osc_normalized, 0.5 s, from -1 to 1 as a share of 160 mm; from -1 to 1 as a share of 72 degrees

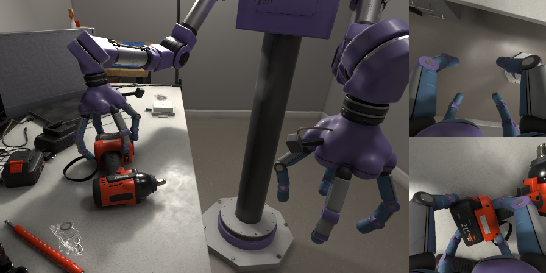R 624 -349 56, 2 22 -98, 94 -34 -6, 127, tips 0 -69 178, 52 2 177, -2 78 178, -58 -3 179. L 739 220 139, 2 -4 -100, -6 -100 4, 119, tips 0 70 179, 69 0 179, 0 -69 179, -69 0 179. Camera 1173 145 466, -83 -31 -46, -39 92 7

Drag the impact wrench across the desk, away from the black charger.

[0.002, 0.620, 0.007, 0.000, -0.006, -0.058, -0.15, 0.000, 0.000, 0.000, 0.000, 0.000, 0.000, 0.000, 0.000, 0.000, 0.000, 0.000, 0.000, 0.096, -0.923, -0.104, -0.162, -0.085, -0.077, -0.23, 0.000, 0.000, 0.000, 0.000, 0.000, 0.000, 0.000, 0.000, 0.000, 0.000, 0.000, 0.000]
